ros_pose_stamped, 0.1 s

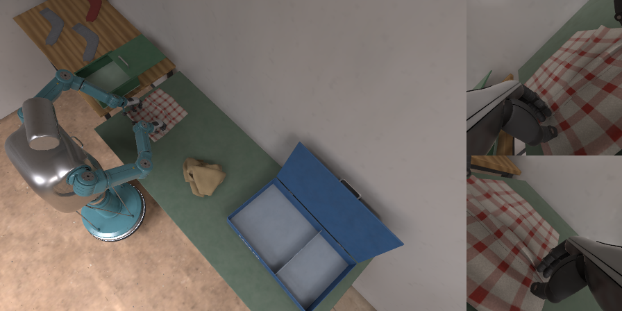R 564 -28 26, 3 0 -100, 100 1 3, 20, tips 15 29 124, 21 64 126, 4 64 125. L 557 199 26, 3 0 -100, -100 -2 -3, 19, tips 15 -30 125, 21 -64 125, 4 -65 125. Base. Camera 177 -1002 1827, 31 26 -91, 72 -70 4
right_pose: {position: {x: 0.5639, y: -0.0276, z: 0.0260}, orientation: {x: 0.702, y: 0.712, z: 0.012, w: 0.011}}
right_gripper: {position: 0.0198}
right_thumb: {thumb_x: 0.0149, thumb_y: 0.0291, thumb_z: 0.1243}
right_index: {index_x: 0.0208, index_y: 0.0640, index_z: 0.1255}
right_middle: {middle_x: 0.0040, middle_y: 0.0640, middle_z: 0.1253}
left_pose: {position: {x: 0.5574, y: 0.1987, z: 0.0260}, orientation: {x: -0.712, y: 0.702, z: -0.011, w: 0.012}}
left_gripper: {position: 0.0194}
left_thumb: {thumb_x: 0.0146, thumb_y: -0.0301, thumb_z: 0.1247}
left_index: {index_x: 0.0211, index_y: -0.0643, index_z: 0.1255}
left_middle: {middle_x: 0.0043, middle_y: -0.0647, middle_z: 0.1251}
base: {forward: 0.0000, left: 0.0000, turn_left: 0.000}

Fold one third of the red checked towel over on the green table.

right_pose: {position: {x: 0.5639, y: -0.0276, z: 0.0245}, orientation: {x: 0.702, y: 0.712, z: 0.012, w: 0.011}}
right_thumb: {thumb_x: 0.0150, thumb_y: 0.0297, thumb_z: 0.1245}
right_index: {index_x: 0.0211, index_y: 0.0648, index_z: 0.1254}
right_middle: {middle_x: 0.0040, middle_y: 0.0641, middle_z: 0.1254}
left_pose: {position: {x: 0.5574, y: 0.1987, z: 0.0240}, orientation: {x: -0.712, y: 0.702, z: -0.011, w: 0.012}}
left_thumb: {thumb_x: 0.0147, thumb_y: -0.0298, thumb_z: 0.1248}
left_index: {index_x: 0.0210, index_y: -0.0645, index_z: 0.1255}
left_middle: {middle_x: 0.0044, middle_y: -0.0644, middle_z: 0.1259}
